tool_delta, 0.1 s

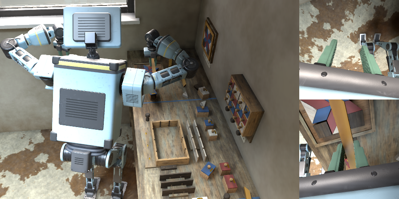R 45 1075 1518, 6 100 0, 99 -6 9, 21. L -562 1098 1612, 0 100 -1, 92 -1 -40, 49. Base. Camera 1211, 1 68 74, 100 -2 0

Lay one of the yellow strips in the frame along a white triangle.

R529457497499501499492 L500500500500500500500 B500500500
